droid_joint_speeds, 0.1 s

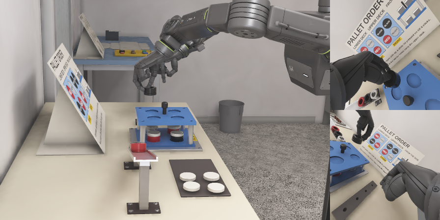R joints 116 70 -127 120 61 -30 52, 521 -225 151, 16 24 -96, 93 29 22, 0, tips 17 37 67, 15 40 104, 5 37 62, -8 34 55, -19 33 51. L joints 106 10 -109 83 70 -68 79, 603 -19 169, 0 6 -100, -100 0 0, 2, tips 14 -32 104, 20 -47 105, 6 -46 105, -9 -36 47, -18 -35 43. Torso joints 722. Camera 706 1355 476, -12 -96 -26, -99 11 3

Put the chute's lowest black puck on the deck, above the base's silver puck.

[0.00, 0.01, 0.00, 0.01, -0.01, -0.01, 0.01, 1.00, 0.000, 0.000, 0.000, 0.000, 0.000, 0.000, 0.000, 0.000, 0.000, 0.000, 0.000, 0.000, 0.000, 0.000, 0.000, -0.24, -0.10, -0.04, -0.04, -0.22, 0.10, 0.22, 1.00, 0.000, 0.000, 0.000, 0.000, 0.000, 0.000, 0.000, 0.000, 0.000, 0.000, 0.000, 0.000, 0.000, 0.000, 0.000, 0.001]
